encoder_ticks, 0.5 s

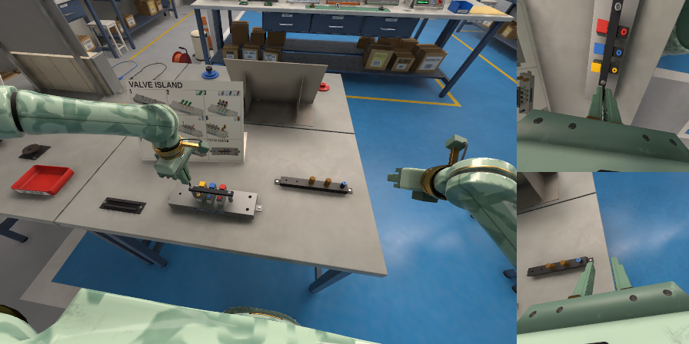R joints 19 48 -17 123 59 -94 -117, 502 -322 177, 64 0 -77, 0 -100 0, 30. L joints 102 52 -120 106 108 -76 162, 448 280 126, 0 -1 -100, -100 5 0, 4. Torso joints 351. Base. Camera 136 11 601, 61 9 -78, 15 -99 0
2267,2598,1860,3447,2724,981,718,30,3212,2642,683,3254,3280,1181,3889,4,351,0,0,2048

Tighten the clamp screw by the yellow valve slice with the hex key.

2267,2598,1860,3448,2724,981,718,31,3195,2636,683,3248,3259,1196,3885,0,351,0,0,2048
